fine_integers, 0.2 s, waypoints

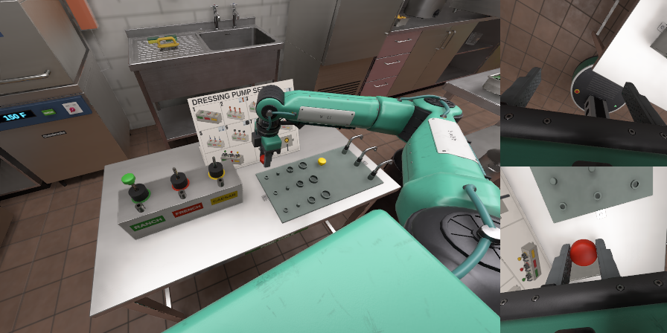R 510 -291 165, 1 1 -100, -98 19 -1, 32. L 449 392 276, 0 0 -100, 26 -97 0, 110. Base. Head -27 48. Camera 124 -36 647, 59 -30 -75, -46 -89 0
50998,-29053,16500,-19977,24130,-11,3209,44890,39169,27595,-31138,-4095,62,11000,0,0,0,-4742,8430

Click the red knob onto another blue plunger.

52367,-23940,18806,-19743,24336,-18,2319,44886,39159,27597,-31157,-3969,66,11000,20,58,2,-4723,8430
